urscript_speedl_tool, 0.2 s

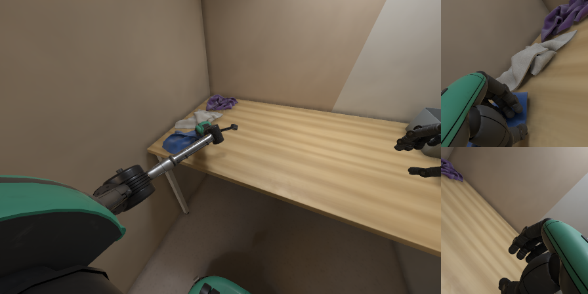R 387 243 215, 3 90 43, 5 -43 90, 36, tips 15 21 124, 21 72 125, 4 72 125, -13 73 121, -27 75 109. L -100 478 636, -19 90 40, 38 44 -82, 16, tips 15 -31 124, 21 -62 126, 4 -63 126, -12 -58 122, -29 -60 110. Base. Head 26 35. Camera 507, -4 66 75, 100 5 0

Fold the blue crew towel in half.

speedl(in_tool([0.000, 0.000, 0.000, 0.00, 0.00, 0.00]), a=5) # right
rq_move(159) # right
set_thumb([0.000, 0.000, 0.000]) # right
set_index([0.000, 0.000, 0.000]) # right
set_middle([0.000, 0.000, 0.000]) # right
set_ring([0.000, 0.000, 0.000]) # right
set_little([0.000, 0.000, 0.000]) # right
speedl(in_tool([0.000, -0.014, -0.007, -0.34, -0.01, -0.01]), a=5) # left
rq_move(161) # left
set_thumb([0.000, 0.015, 0.000]) # left
set_index([0.000, -0.016, -0.001]) # left
set_middle([0.000, -0.015, -0.001]) # left
set_ring([0.000, -0.040, 0.000]) # left
set_little([0.007, -0.034, -0.001]) # left
set_base([0.000, 0.000, 0.00])
set_head([0.00, 0.00])
